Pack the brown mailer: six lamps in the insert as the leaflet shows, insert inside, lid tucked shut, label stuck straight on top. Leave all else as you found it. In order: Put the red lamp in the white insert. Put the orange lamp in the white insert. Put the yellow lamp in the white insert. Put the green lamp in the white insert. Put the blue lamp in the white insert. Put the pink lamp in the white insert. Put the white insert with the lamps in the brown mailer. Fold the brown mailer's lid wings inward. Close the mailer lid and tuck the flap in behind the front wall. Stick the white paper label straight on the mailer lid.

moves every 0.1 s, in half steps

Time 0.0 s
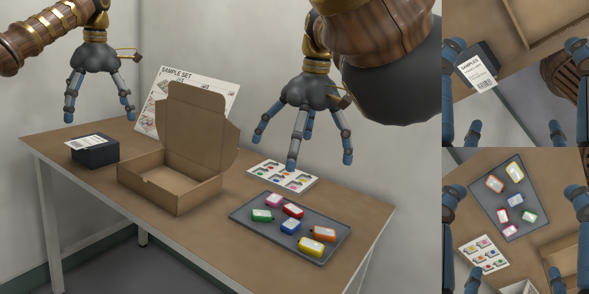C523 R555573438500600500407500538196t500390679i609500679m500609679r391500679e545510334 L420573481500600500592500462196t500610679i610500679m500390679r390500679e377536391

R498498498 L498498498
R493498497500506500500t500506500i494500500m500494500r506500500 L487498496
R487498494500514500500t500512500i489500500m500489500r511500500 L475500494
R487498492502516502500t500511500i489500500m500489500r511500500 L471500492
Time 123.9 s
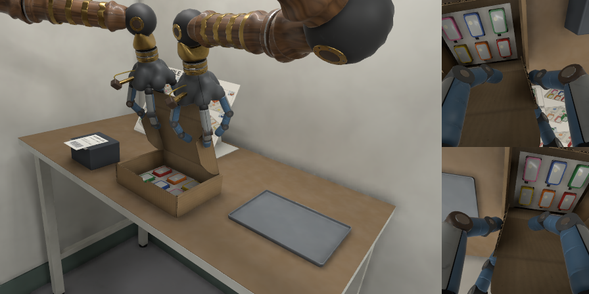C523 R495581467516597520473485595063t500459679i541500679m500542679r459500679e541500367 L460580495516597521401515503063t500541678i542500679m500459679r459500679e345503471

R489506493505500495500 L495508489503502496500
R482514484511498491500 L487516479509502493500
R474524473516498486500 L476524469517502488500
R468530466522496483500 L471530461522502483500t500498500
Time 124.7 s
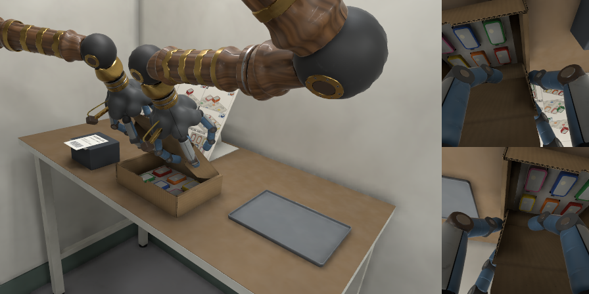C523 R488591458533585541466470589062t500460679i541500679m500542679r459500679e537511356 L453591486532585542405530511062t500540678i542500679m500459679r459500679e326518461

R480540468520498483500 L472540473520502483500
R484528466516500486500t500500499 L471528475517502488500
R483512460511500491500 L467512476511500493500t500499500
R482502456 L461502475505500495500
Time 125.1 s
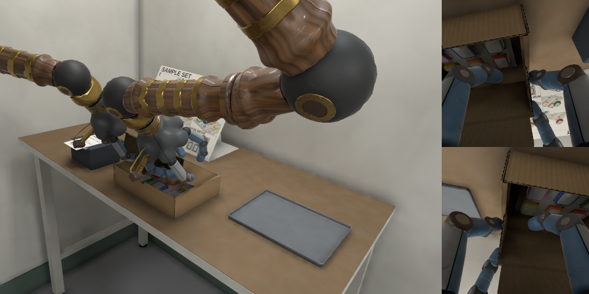C523 R485598450542574553462461584064t500460678i541500679m499543679r459500679e534516351 L447598480541574553409539517063t500540679i542500679m500457679r459500679e316524453

R480502454502500498500t500499500e501502488 L458502471504500498500t500501500
R474508455502500498500t500498501m501498499 L460508467504500498500m501502499
R473520461503500496500m501497499 L466520468504500498500
R478532468503500496500t500499501m502496499 L472532473504500498500t500501500
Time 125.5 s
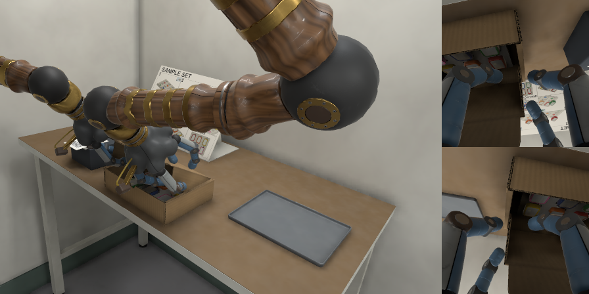C523 R481599442543572555461460583066t500459678i541500679m499544679r459500679e533518348 L439599474543572555410540518065t500541679i542500679m499457679r459500679e307526448

R483540478503500496500m502496499 L481542480504500498500m501503499
R490544483503500496500 L488546485506500497500
R491542489504500498500 L491542491506500497500m502503499
R497546492503500496500i509495503m503496499 L494546497506500497500i509504503m502503499
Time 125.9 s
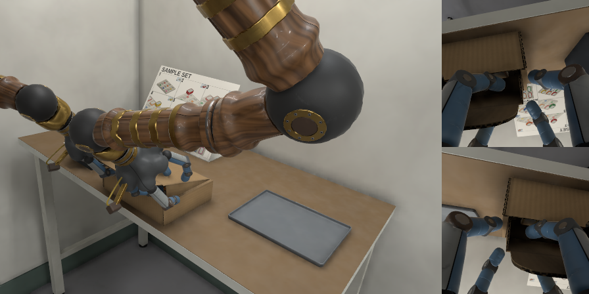C523 R477607437544569558461457581065t500458679i527508674m498543679r459500679e529521347 L436607469546569556412543519065t500542679i528493674m499458679r459500679e305529443

R502546498i518494506 L496546502i517505506m503503499
R504544501499500494500i526490508m504496498 L499546508i526508509
R509540505i535486511m505495498 L501542510508498503500i534513512
R509538507t500502499i542482513m507494498 L503538512i541516514m505504499
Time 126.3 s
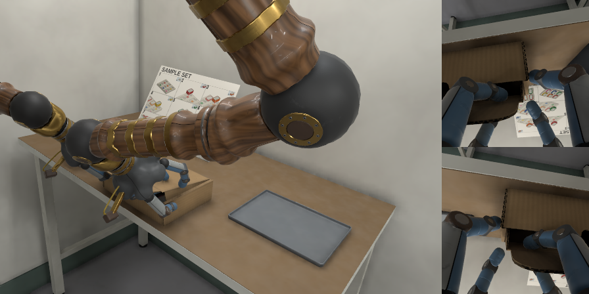C523 R476610436543568560461454580068t500457679i516515668m496544679r459500679e529522346 L435609468548568555413545519066t500542679i517486668m497457679r459500679e304530442

Ri548479514 Li547519515m506505499
Ri553477514m508493498 Li552521515
Ri559475514m509492498 Li557523514m507506499
Rt500503499i564473513 Li562525513
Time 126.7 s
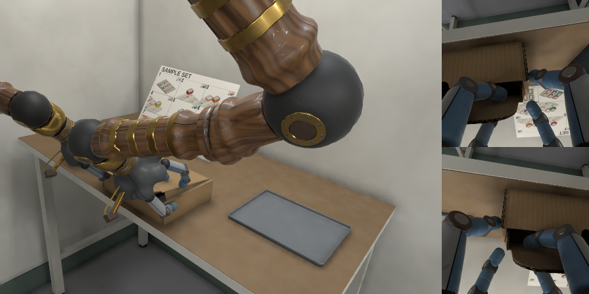C523 R476610436542568560461454580068t500457679i517515668m497544679r459500679e529522345 L435609468548568555413546519066t500542679i518486670m498456679r459500679e303529442

Ri569471512m509491497 L505538511t500499500i566527511m507506498
Ri570469511m509491497 Li569528510m506506498
Ri570468510 Li569530509
Ri569466509 Li568531508
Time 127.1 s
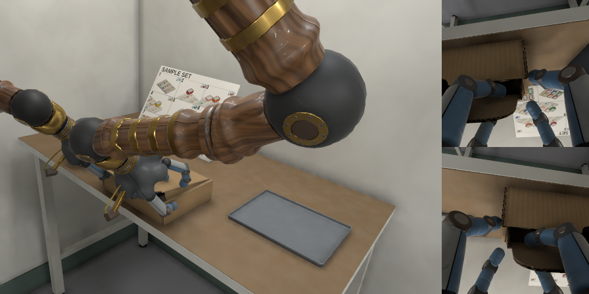C523 R476609436541569560462453580066t500457679i521514671m500543679r459500679e530522345 L435609469548568554413547518064t500542679i522488673m502459679r459500679e303529442

Rt500504499i569465508 Li567532508
Ri568463508m507492498 Lt500499500i567533507m503504499
R505540507i568462507 L503544510i566535506m502503499
R507536507i568460506 L505540509i566536505
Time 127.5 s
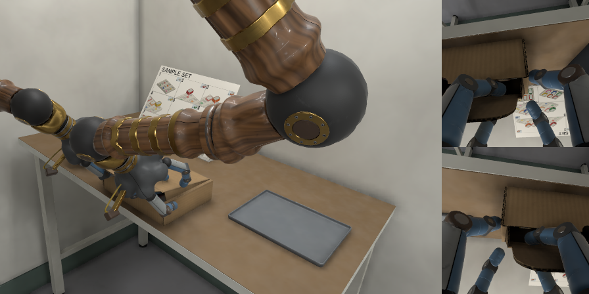C523 R476609436541569560463453580065t500457679i522513672m501542679r459500679e530521345 L435608469549569554414547518063t500542679i524489674m503460679r459500679e303529442

R507530509t500505499i567459505 L505534511i566537505m501503499
R509524511i566459505m505493498 L508528513i565538504m500502500
R509522511m504494498 L508524513i562537503m499500500
R509520511i560463502m503495498 L508522515i559537501m497497501e524512495
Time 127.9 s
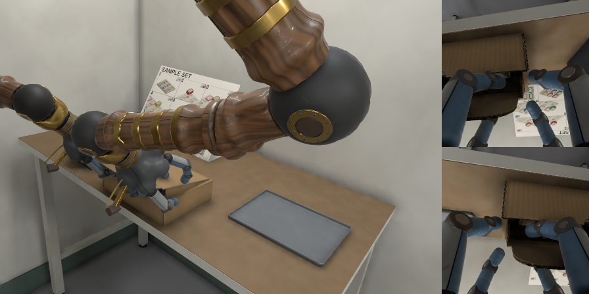C523 R477606437541569560462453580061t500458679i533504677m504538678r459500679e531520345 L436606469548569554413546518060t500542679i534498678m503462678r459500679e303529443

R509518511i556464500m501497499 L506520515i556534499e522512495
R511516511i552468498m500499499 L504518518m498497501
R511516507t500498500m500501500 L502518514t500501500i547528496
R508518503t500497500i543476496m499502500 L501520512i542526496
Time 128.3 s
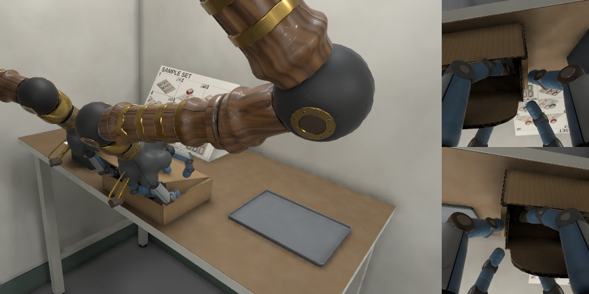C523 R478603439541570559462454581056t500461678i549489681m503537677r459500679e532520346 L437603471547570554413545517063t500541679i550511681m500459679r459500679e305527445

R506520501t500497501i538480497m499502501 L501522508i536522496
Ri534483497m499502501 Li532519497
Ri530485497m499502501 L497526506i528515497
Ri527487498m499502501 Li525513498
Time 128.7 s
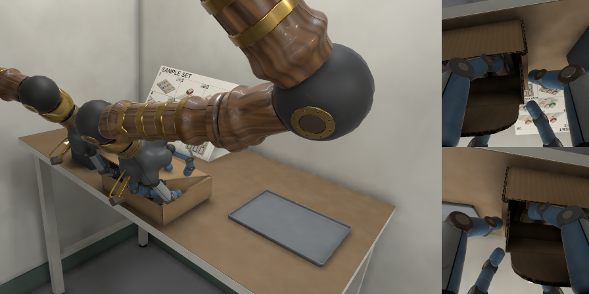C523 R478603439542570558462455581062t500458679i554487682m501539678r459500679e531520346 L438602471547570554412545518064t500542679i554515681m500459679r459500679e305527446

Ri524489498m500502501 Li522512498
Ri522490499m500502501 Li520510499
R506522501i520491499 Li518509499
R506518501i518492500m501502501 L499520508i516507500
